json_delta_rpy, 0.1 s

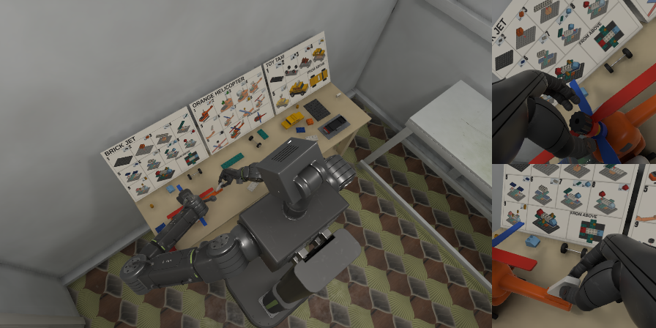R 419 12 113, 0 64 -77, 100 1 0, 0, tips 13 30 104, 14 46 106, 6 38 52, -9 36 47, -18 35 43. L 420 172 149, 3 1 -100, -100 1 -3, 46, tips 12 -10 104, 20 -69 105, 5 -69 105, -8 -34 55, -18 -33 50. Base. Camera -81 292 1404, 35 -30 -89, -61 -79 2

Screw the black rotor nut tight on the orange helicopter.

{"left": {"rotation": {"roll": 0.1, "pitch": 0.1, "yaw": 0.1}}}
